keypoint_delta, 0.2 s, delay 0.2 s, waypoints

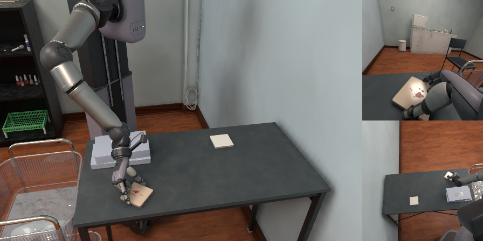R -136 665 617, 55 79 -28, -46 0 -89, 49, tips 13 -3 105, 13 80 106, 5 37 58, -9 34 53. Camera 676, 0 54 84, 100 -1 0

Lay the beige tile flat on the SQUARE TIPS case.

R500490500494499486508499513t499514501i500486501m500500498r500500498
